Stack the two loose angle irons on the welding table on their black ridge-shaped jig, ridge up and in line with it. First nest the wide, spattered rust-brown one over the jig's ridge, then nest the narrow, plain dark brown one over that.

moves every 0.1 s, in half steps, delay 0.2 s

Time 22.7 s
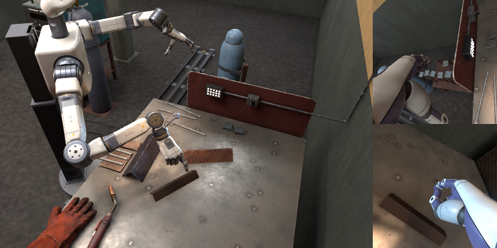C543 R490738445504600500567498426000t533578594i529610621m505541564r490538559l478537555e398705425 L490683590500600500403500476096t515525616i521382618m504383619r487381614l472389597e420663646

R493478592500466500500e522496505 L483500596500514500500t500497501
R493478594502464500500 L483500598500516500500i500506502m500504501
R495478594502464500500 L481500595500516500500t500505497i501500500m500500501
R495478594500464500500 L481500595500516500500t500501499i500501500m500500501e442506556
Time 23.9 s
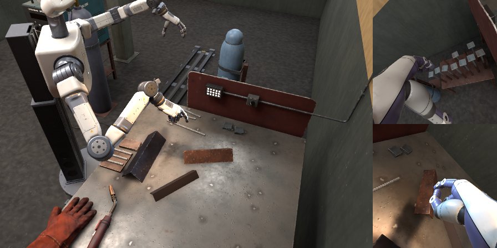C543 R486725498503600502599498487000t533578594i529610621m505541564r490538559l478537555e416710436 L479683644500600500400500507096t515513621i521392622m504389622r487387618l472389597e388669678

R500500502 Li500499500
hold
hold
R500500500 L502500500 B501501498
B501501492
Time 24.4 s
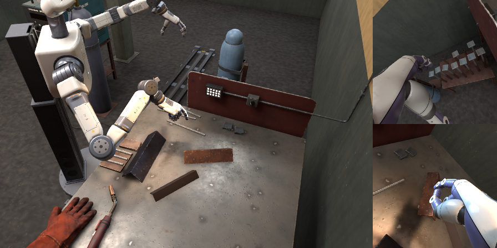C543 R486725500502600503599498490000t533578594i529610621m505541564r490538559l478537555e417710438 L479683646500600500400500508096t515518619i521388620m504387621r487387618l472389597e386669679

B501501484
L500500500 B501502476
B502503467
B502503459
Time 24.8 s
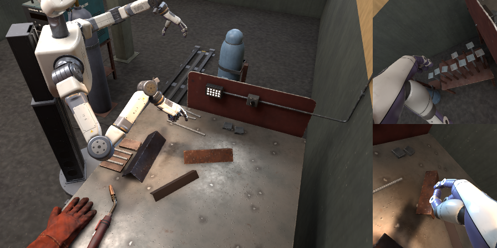C543 R485725498502600503599498488000t533578594i529610621m505541564r490538559l478537555e415710437 L482683643500600500401500510096t515518619i521388620m504387621r487387618l472389597e390669678

B502503452
B503504445
B503506439
B503507433
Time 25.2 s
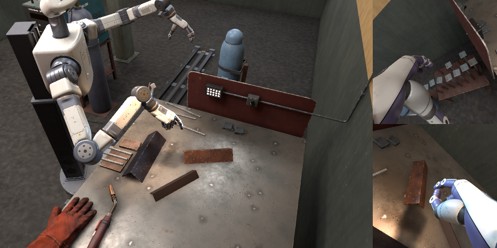C543 R479725483503600503597498476000t533578594i529610621m505541564r490538559l478537555e402710430 L492683628500600500402500521096t515518619i521388620m504387621r487387618l472389597e405669674

B503507429
B503507424
B503508421
B502508419
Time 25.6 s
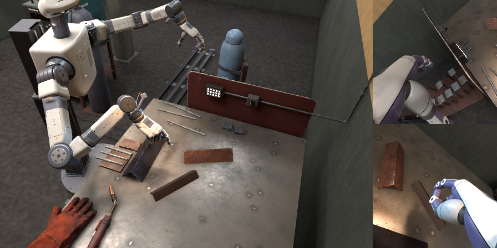C543 R465725461503600502591498458000t533578594i529610621m505541564r490538559l478537555e379710424 L506683601500600500408500540096t515518619i521388620m504387621r487387618l472389597e430669662

B501509417
B501509417
B501509416
B500509416
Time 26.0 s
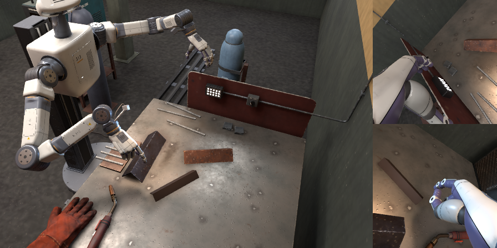C543 R441725438504600501578498437000t533578594i529610621m505541564r490538559l478537555e349710423 L515683564500600500421500561096t515518619i521388620m504387621r487387618l472389597e455669642

B500509419
B499508422
B498507426
B498507430
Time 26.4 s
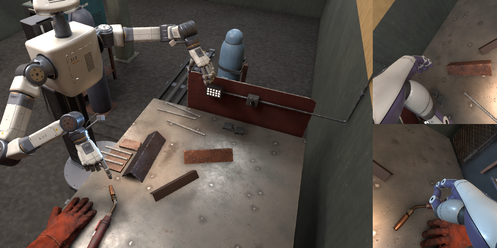C543 R411725421504600500560498420000t533578594i529610621m505541564r490538559l478537555e319710430 L514683525500600500438500579096t515518619i521388620m504387621r487387618l472389597e475669616

B498507435
B498506441
B498505447
B499504455
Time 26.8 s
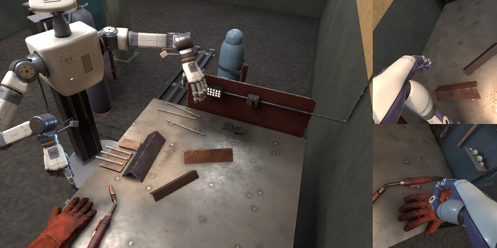C543 R382725414504600500542498409000t533578594i529610621m505541564r490538559l478537555e293710442 L504683494500600500456500590096t515518619i521388620m504387621r488387618l472389597e486669591

B499503463
B498502470
B499501478
B500501486
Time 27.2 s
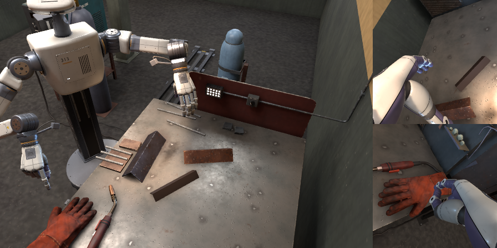C543 R363725413504600499529498404000t533578594i529610621m505541564r490538559l478537555e278710453 L495683475500600500469500595096t515518619i521388620m504387621r488387618l472389597e490669573

hold
hold
hold
hold
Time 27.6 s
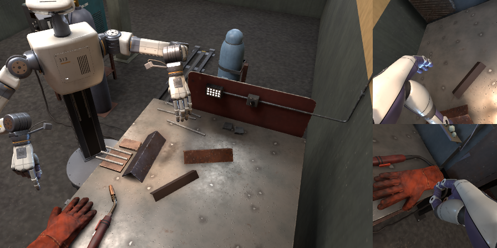C543 R356725413504600499524498403000t533578594i529610621m505541564r490538559l478537555e274710457 L490683469500600500473500596096t515518619i521388620m504387621r488387618l472389597e490669567

hold
hold
hold
hold
R508500504502502498500 L502504502
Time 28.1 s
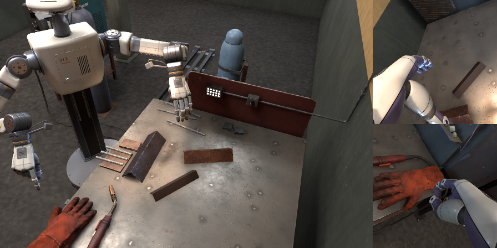C543 R356725413504600499525498403000t533578594i529610621m505541564r490538559l478537555e274710456 L491683469500600500473500596096t515518619i521388620m504387621r487387618l472389597e490669568

R518500509504502494500 L506510502
R532500515506504490500 L512516504500502502500
R541500523508508486500 L518522507
R555500532511510482500 L522530509498502502500
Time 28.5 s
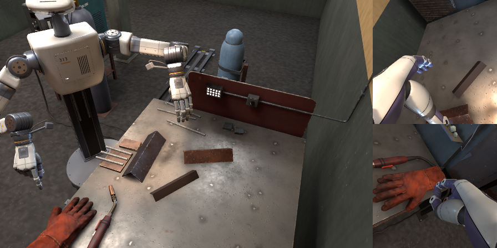C543 R358725414506600500524499403000t533578594i529610621m505541564r490538559l478537555e276712456 L491684470500600500473500596096t515518619i521388620m504387621r487387618l472389597e490670568

R569500536513512478500 L526538509498504504500
R581502543517514475500 L532546511500504504500
R589502547519516473500 L534550511500504504500
R592500551519516471500 L536550513498504504500
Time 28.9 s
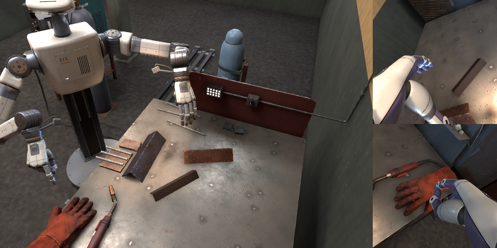C543 R372725421521598508516505401000t533578594i529610621m505541564r490538559l478537555e285718456 L496691471498600499476500597096t515518619i521388620m504387621r488387618l472389597e490673572

R592498551519516471500 L536550515498504504500
R592500551521514473500 L534550515500504504500
R592500551523514473500e579530524 L536550513500504504500
R591500549523514475500e575526528 L536550511498504504500
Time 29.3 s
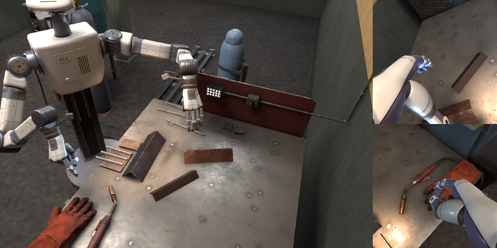C543 R392724432542589518507517402000t533578594i529610621m505541564r490538559l478537555e302727459 L503702474495600498479500598096t515518619i521388620m504387621r487387618l472389597e490677576

R590500551523514475500e575526536 L534550513498504504500
R592500553523514475500e575524542 L534550513498504504500
R590502553525514477500e563514532 L534550513498504504500
R590504553525514477500e544498507 L534550513500504504500
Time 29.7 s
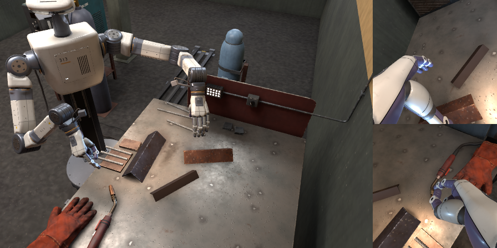C543 R412724444560576527501533406000t533578594i529610621m505541564r490538559l478537555e319733466 L510712477491600498482500598096t515518619i521388620m504387621r487387618l472389597e490681579

R592504553525514477500e532488491 L534552513500504504500
R590504553525514479500e530482485 L534550511498504504500
R590506553527512479500e533480483 L534550513498504504500
R590510555529510479500e535478483 L536550513498504504500
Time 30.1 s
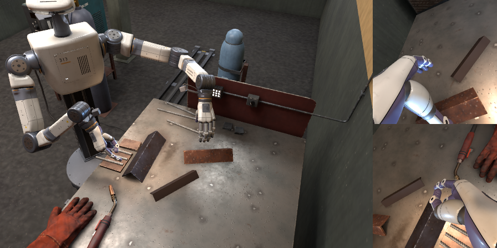C543 R432724455574560532498549413000t533578594i529610621m505541564r490538559l478537555e330734469 L518723480488599498485501599096t515518619i521388620m504387621r487387618l472389597e489685579

R590510555529510481500e538478485 L534552513500504504500
R590512555527510481500e546484501 L530550511500504502500
R590514555527510483500e553500530 L528550511500504502500
R588516557529508483500e558510552 L524548509
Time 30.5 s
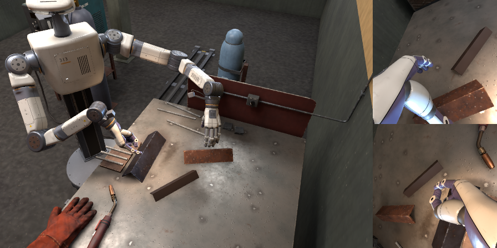C543 R449725466582544536499564423000t533578594i529610621m505541564r490538559l478537555e338729466 L524732482485599497488501599096t515518619i521388620m504387621r487387618l472389597e488688577

R588518557529508483500e555504546 L518548507498502502500
R584522553526508485500e547486517 L512546504
R581528549524506487500e544472499 L508546502
R569536542522504489500e536474495 L504542502
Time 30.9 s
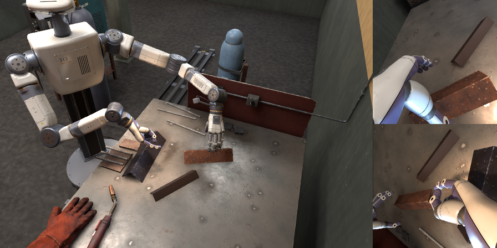C543 R471728480590523537504580440000t533578594i529610621m505541564r490538559l478537555e350730474 L529744484483599496490502599096t515518619i521388620m504387621r487387618l472389597e486692573

R555544536518504493500e530478497 L500538500
R539548525512504494500e522484499 L500532500
R527548517508502496500e514488498 L500524500
R514546508504500498500e506490494 L500516500
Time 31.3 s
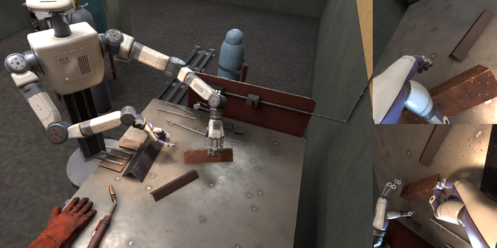C543 R485735489592511537508587452000t533578594i529610621m505541564r490538559l478537555e358725474 L530753484483599496490502599096t515518619i521388620m504387621r488387618l472389597e485695571

R506540502502500498500e502488488 L500512500
R502530498e500490488 L500506500
R500522498e500494490
hold
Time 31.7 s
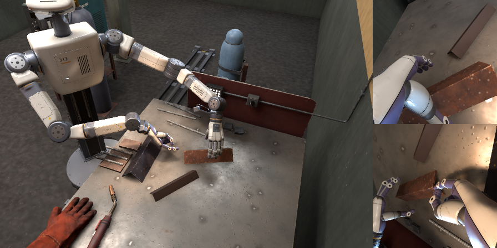C543 R488744490593508536510589455000t533578594i529610621m505541564r490538559l478537555e360722473 L530756484483599496490502599096t515518619i521388620m504387621r487387618l472389597e484697570

hold
hold
hold
hold
R498500500
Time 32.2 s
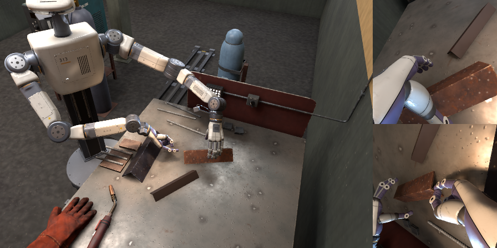C543 R488746490593508536510589455000t533578594i529610621m505541564r490538559l478537555e360721471 L530756484484599496490502599096t515518619i521388620m504387621r487387618l472389597e484697570

hold
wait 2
R502508502e504496498 L500502502
R504518502e506492496 L502504504500502502500
R508528502e510490498 L502508504
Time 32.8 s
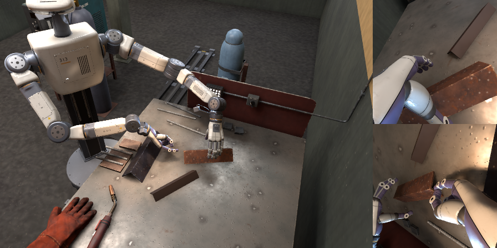C543 R488746490593508536510589455000t533578594i529610621m505541564r490538559l478537555e360721471 L530756484484599496490502599096t515518619i521388620m504387621r487387618l472389597e484697570

R512538500e512494506 L502512504500500502500
R516538502 L502514506
R518532505 L502514506
R520520503 L500514504500500502500
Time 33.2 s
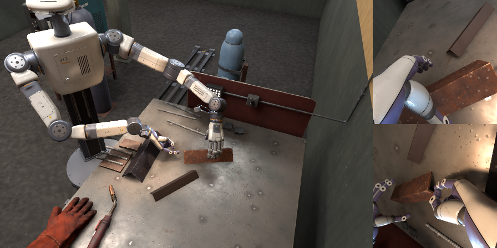C543 R489752490593508536510589455000t533578594i529610621m505541564r490538559l478537555e362720472 L530758485482598496491502600096t515518619i521388620m504387621r487387618l472389597e484698569

R520512501 L500516502
R522504501 L500516500
R522500503 L500514500
R520500503 L500514500
